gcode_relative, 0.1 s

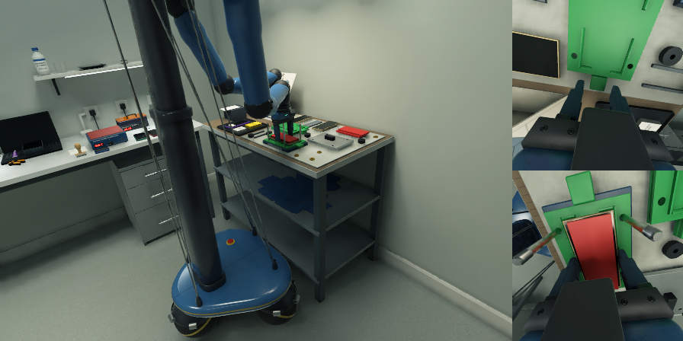R 394 10 830, 0 0 -100, 100 -1 0, 68. L 544 242 847, -1 0 -100, -100 0 1, 46. Base. Camera -430 -992 1296, 49 75 -44, 81 -58 -10

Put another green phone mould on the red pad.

T1 G91 G1 X1.1 Y0.0 Z5.0
